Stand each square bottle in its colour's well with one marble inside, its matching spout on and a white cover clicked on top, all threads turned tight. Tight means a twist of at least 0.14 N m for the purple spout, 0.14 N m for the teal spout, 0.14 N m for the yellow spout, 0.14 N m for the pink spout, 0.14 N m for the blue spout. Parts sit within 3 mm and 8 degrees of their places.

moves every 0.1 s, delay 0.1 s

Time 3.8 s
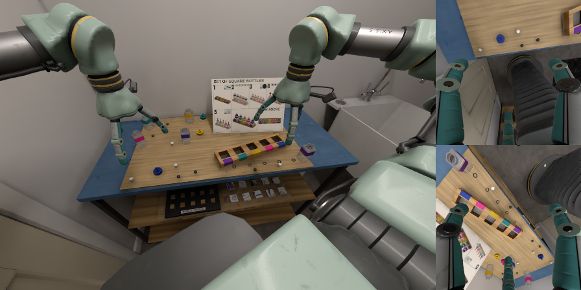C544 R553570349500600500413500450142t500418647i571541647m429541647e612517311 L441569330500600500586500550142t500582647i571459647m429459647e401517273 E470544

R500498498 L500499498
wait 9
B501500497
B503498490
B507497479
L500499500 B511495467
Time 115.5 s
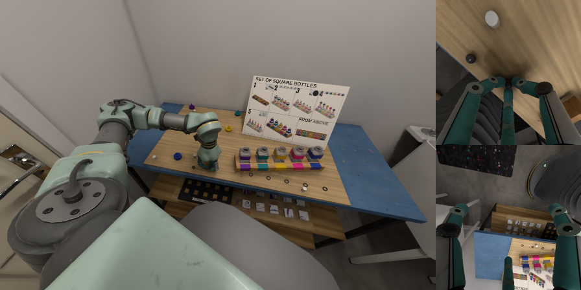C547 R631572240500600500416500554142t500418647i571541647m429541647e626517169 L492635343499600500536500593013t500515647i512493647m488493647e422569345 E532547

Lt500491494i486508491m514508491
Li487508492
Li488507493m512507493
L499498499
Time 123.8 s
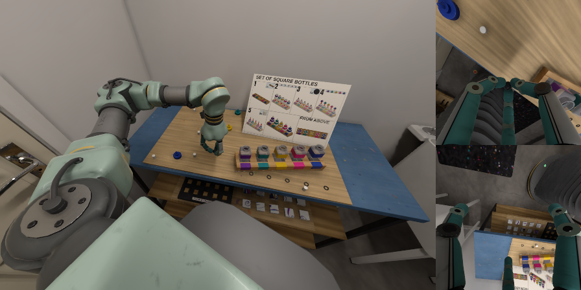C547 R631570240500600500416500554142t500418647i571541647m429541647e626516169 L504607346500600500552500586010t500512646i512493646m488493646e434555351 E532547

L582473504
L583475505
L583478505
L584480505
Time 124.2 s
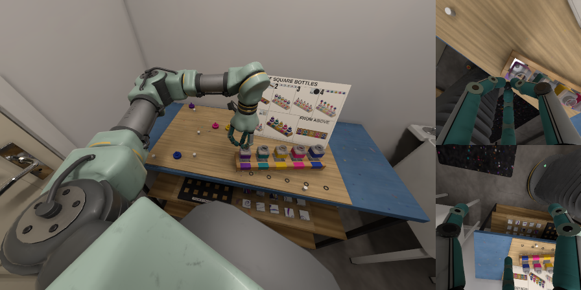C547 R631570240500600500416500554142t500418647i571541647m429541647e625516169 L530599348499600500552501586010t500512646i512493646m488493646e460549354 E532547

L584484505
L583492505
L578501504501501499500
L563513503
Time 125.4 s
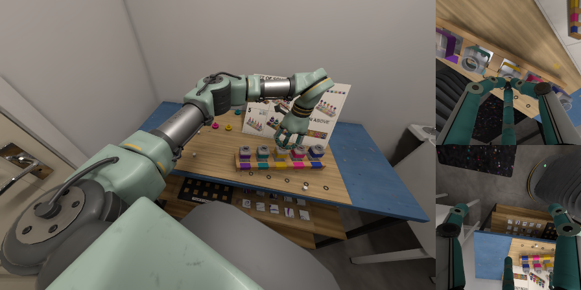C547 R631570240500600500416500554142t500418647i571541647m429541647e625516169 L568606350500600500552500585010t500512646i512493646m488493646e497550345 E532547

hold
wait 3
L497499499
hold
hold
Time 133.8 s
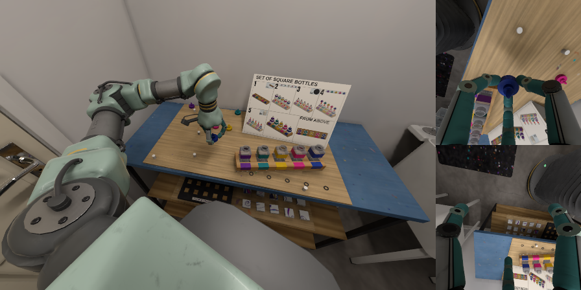C547 R631570240500600500416500554142t500418647i571541647m429541647e626516169 L499603359508599507423502564032t500524646i520488646m479487646e426558348 E532547

L588490495501485496500
L588493495501485496500
L588495495501485495500
L587496496501485495500
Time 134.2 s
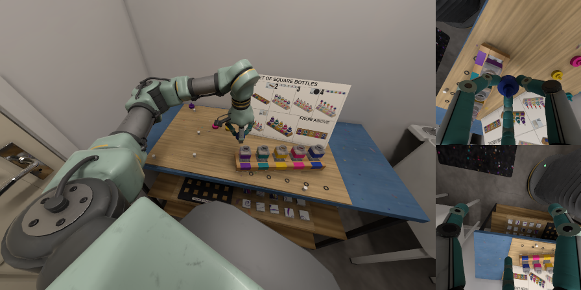C547 R631570240500600500416500554142t500418647i571541647m429541647e625516169 L530600357511599509413505549032t500524646i520488646m479487646e459558354 E532547

L587497496501485495500
L581498496501486495500e578495485
L571499497501488496500e567493483
L552499497500491497500i484509492
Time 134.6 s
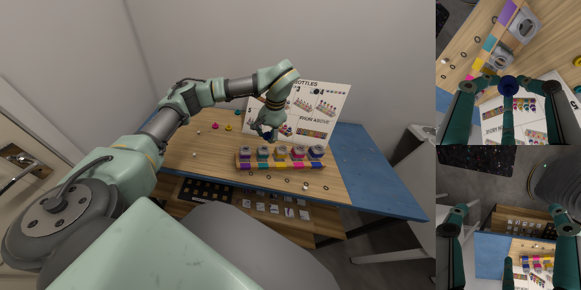C547 R631570240500600500416500554142t500418647i571541647m429541647e625516169 L554599357513599511407508536032t500524646i520488646m479487646e478558352 E532547

L530500498
L512499499500498498500
hold
hold
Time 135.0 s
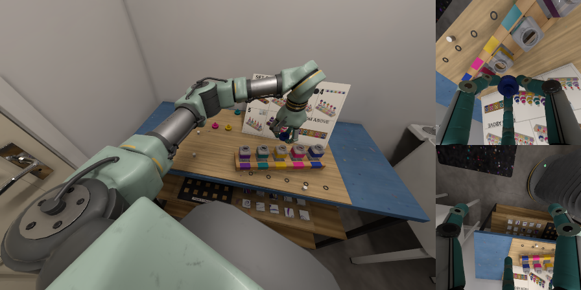C547 R631570240500600500416500554142t500418647i571541647m429541647e625516169 L568599356514598512405510529032t500524646i520488646m479487646e490556348 E532547

hold
hold
hold
hold
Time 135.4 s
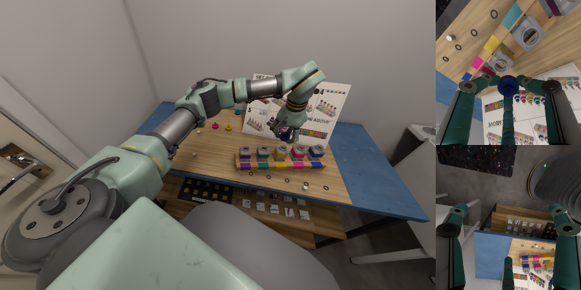C547 R631570240500600500416500554142t500418647i571541647m429541647e625516169 L568600356515598512405511529032t500524646i520488646m479487646e490556348 E532547

L498498500
hold
hold
hold
B500500499
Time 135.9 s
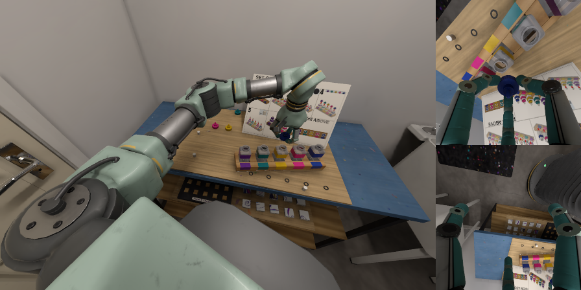C547 R631570240500600500416500554142t500418647i571541647m429541647e625516169 L568599356515598512405511529032t500524646i520488646m479487646e490556348 E532547

B503504491
B509511475
B516518457
B522524442
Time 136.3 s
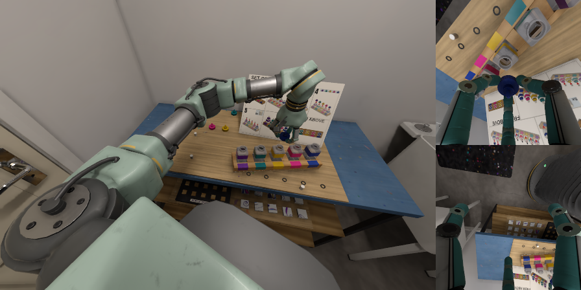C547 R631570240500600500416500554142t500418647i571541647m429541647e626516172 L568599357515598513405511529032t500524646i520488646m479487646e488556348 E532547

B526528433
B527530429
B526528430
L499498497501500500500 B523525437
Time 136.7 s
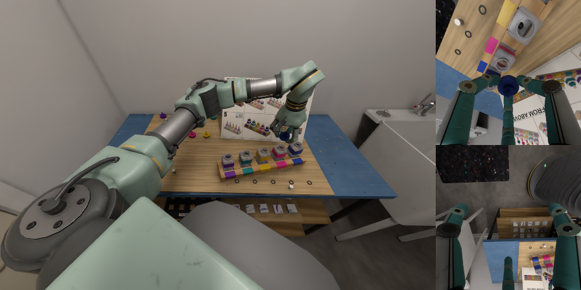C547 R631569240500600500416500554142t500418647i571541647m429541647e626516169 L568600356515598512405511529032t500524646i520488646m479487646e490556347 E532547

B519520449
L499498498 B512514466
B506507484
hold
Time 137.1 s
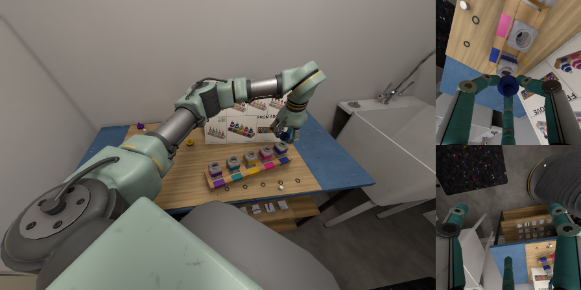C547 R631570239500600500416500554142t500418647i571541647m429541647e625516168 L568600356515598513405511529032t500524646i520488646m479487646e490556347 E532547

hold
hold
hold
hold
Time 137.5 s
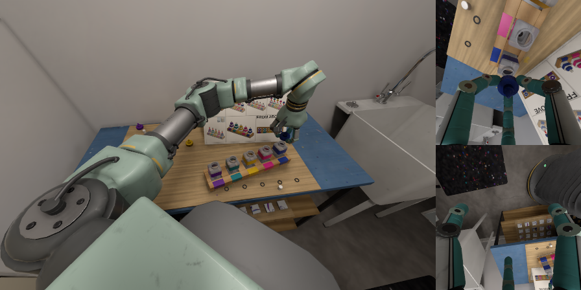C547 R631570240500600500416500554142t500418647i571541647m429541647e625516170 L568599356515598513405511529032t500524646i520488646m479487646e490556348 E532547

hold
hold
hold
hold
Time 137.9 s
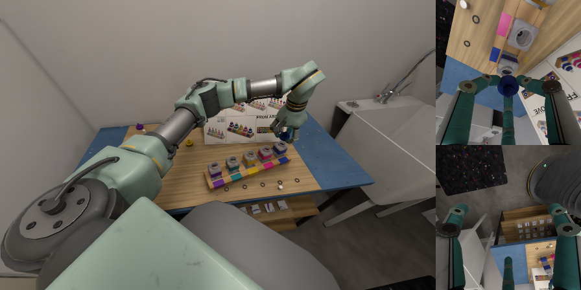C547 R631570240500600500416500554142t500418647i571541647m429541647e625516169 L568600356515598513405511529032t500524646i520488646m479487646e490556348 E532547

L498501497499494499500
L497505495499490498500
L496512494499488497500
L496515495499491498500
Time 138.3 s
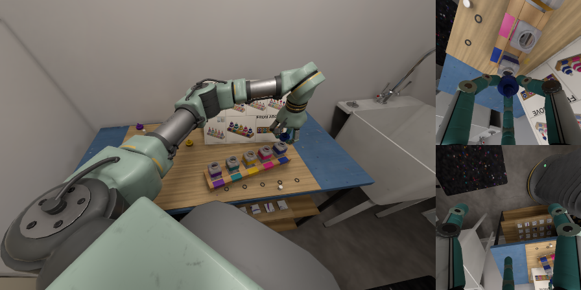C547 R631570240500600500416500554142t500418647i571541647m429541647e625516169 L567600356515598513403512523032t500524646i520488646m479487646e489557348 E532547

L497513497
hold
hold
hold
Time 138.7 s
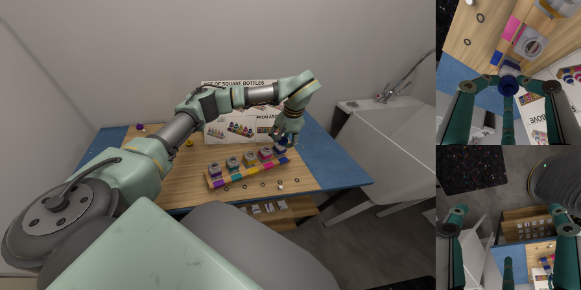C547 R631570240500600500416500554142t500418647i571541647m429541647e625516169 L567604355516598513402513517032t500524646i520488646m479487646e489560348 E532547

hold
L499499500
L499501500
L499504501
L499506501
L500505501
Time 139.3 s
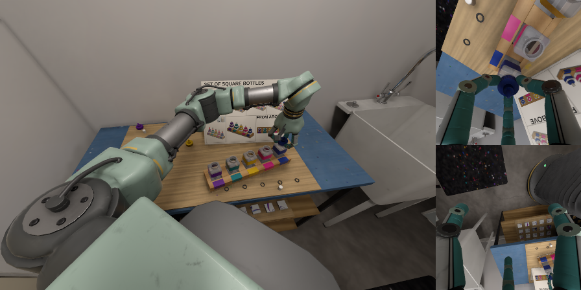C547 R631570240500600500416500554142t500418647i571541647m429541647e625516169 L567605355515598513402513517032t500524646i520488646m479487646e489561348 E532547

L501502502
L502500502499500500500t500489496m516508493
L502500502498500502500
L502500502495500505500
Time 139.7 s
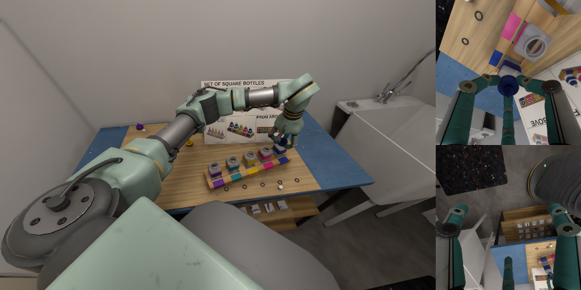C547 R631570240500600500416500554142t500418647i571541647m429541647e625516169 L568607356515598512402513517032t500524646i520488646m479487646e490562348 E532547

L502501502493500509500
L501501502491500511500
L501502501490500511500
L499503501493500509500
